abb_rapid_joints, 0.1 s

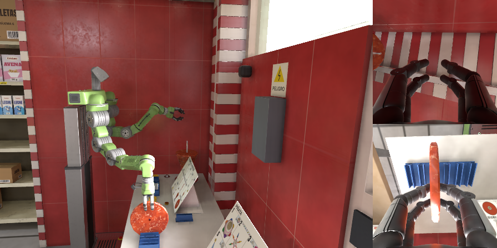R joints 49 14 47 42 47 -127 -93, 426 -582 185, 3 0 -100, 0 100 0, 8, tips 19 -12 145, 18 12 146, -18 12 146, -18 -12 146. L joints -20 -5 83 59 -20 -89 -123, 667 168 589, 87 43 -26, 23 11 97, 23, tips 19 19 146, 18 -20 147, -18 -20 147, -18 20 147. Torso joints 775. Base. Camera 484 -1811 864, 11 98 -17, 99 -11 1
T_ROB_R: MoveAbsJ [48.9,13.5,46.9,42.4,46.8,-127.1,-93.2], vmax, fine, tool0;
T_ROB_R: g_MoveTo 8.0;
T_ROB_R: Set_thumb [18.5,-11.5,145.5];
T_ROB_R: Set_index [18.4,12.5,145.8];
T_ROB_R: Set_middle [-18.4,12.4,145.6];
T_ROB_R: Set_ring [-18.4,-11.6,145.6];
T_ROB_L: MoveAbsJ [-20.1,-4.8,83.3,59.1,-20.0,-89.2,-123.4], vmax, fine, tool0;
T_ROB_L: g_MoveTo 23.0;
T_ROB_L: Set_thumb [18.7,19.4,146.2];
T_ROB_L: Set_index [18.4,-19.6,146.8];
T_ROB_L: Set_middle [-18.4,-19.5,146.7];
T_ROB_L: Set_ring [-18.4,19.6,146.5];
Set_torso [774.9];
Set_base [0.0,0.0,0.0];

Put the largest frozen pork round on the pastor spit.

T_ROB_R: MoveAbsJ [48.8,12.8,50.7,41.9,49.3,-130.9,-90.6], vmax, fine, tool0;
T_ROB_R: g_MoveTo 0.0;
T_ROB_R: Set_thumb [18.5,19.3,125.8];
T_ROB_R: Set_index [18.4,-30.4,114.0];
T_ROB_R: Set_middle [-18.4,-30.2,113.9];
T_ROB_R: Set_ring [-18.4,30.9,113.9];
T_ROB_L: MoveAbsJ [-20.0,-5.1,83.4,59.3,-19.9,-89.2,-123.4], vmax, fine, tool0;
T_ROB_L: Set_thumb [18.7,19.5,147.1];
T_ROB_L: Set_index [18.4,-19.9,146.4];
T_ROB_L: Set_middle [-18.4,-20.3,146.5];
